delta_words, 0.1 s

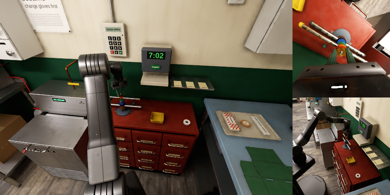R -197 575 773, 0 100 0, -86 0 -50, 29. Base. Camera 756, 0 62 79, 100 0 0

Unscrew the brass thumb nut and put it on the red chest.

R left 1 up 1 near 1 ccw 28 close 29 B500500500
